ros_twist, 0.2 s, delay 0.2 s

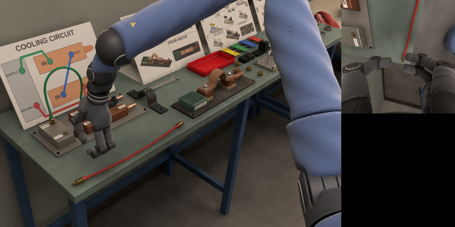R 675 -539 112, 21 -1 -98, -79 58 -18, 28, tips 0 -26 158, 15 25 160, -15 24 160. Base. Camera 362 337 856, 7 -83 -56, -99 -11 5

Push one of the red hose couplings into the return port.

twist: {linear: {x: 0.003, y: 0.021, z: -0.151}, angular: {x: 0.11, y: 0.14, z: -0.14}}
gripper: {position: 0.028}
thumb: {thumb_x: 0.000, thumb_y: 0.000, thumb_z: 0.000}
index: {index_x: 0.000, index_y: 0.000, index_z: 0.000}
middle: {middle_x: 0.000, middle_y: 0.000, middle_z: 0.000}
cmd_vel: {linear: {x: 0.000, y: 0.000}, angular: {z: 0.00}}
